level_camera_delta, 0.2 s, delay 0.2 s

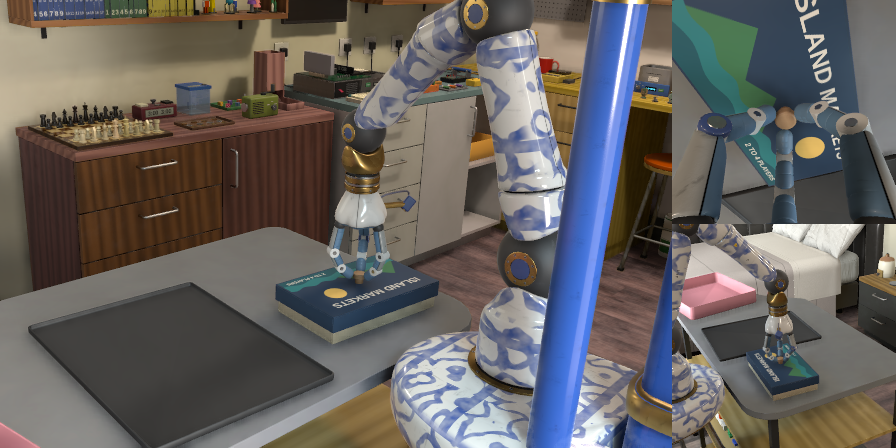R 65 532 1248, 2 100 1, -18 2 -98, 22, tips 0 -18 146, 18 10 146, -16 10 146. Base. Camera 1468, 2 34 94, 100 -5 0

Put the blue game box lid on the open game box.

R501435500500500501549t500472500i522513500m476514501 B500500500
